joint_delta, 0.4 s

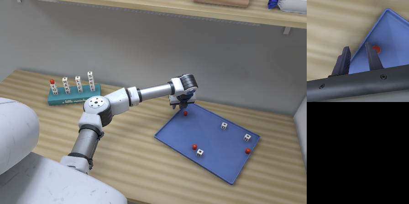R joints -22 91 89 72 113 87 -80, 925 -104 60, 35 21 -91, 50 -87 -1, 32. Torso joints 571. Base. Camera 91 -289 867, 69 26 -68, 36 -93 2

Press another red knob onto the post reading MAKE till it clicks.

R560495506444505493494500
